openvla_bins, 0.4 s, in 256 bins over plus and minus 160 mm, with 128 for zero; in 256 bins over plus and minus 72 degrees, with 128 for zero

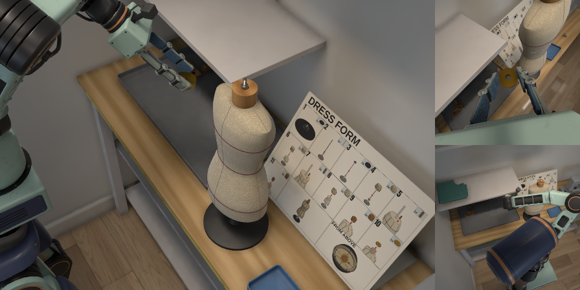R -79 -159 1184, 67 53 52, -6 74 -68, 47. Base. Camera 1168, 1 -66 -75

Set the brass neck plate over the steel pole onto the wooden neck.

154 110 61 128 135 126 70 128 128 128
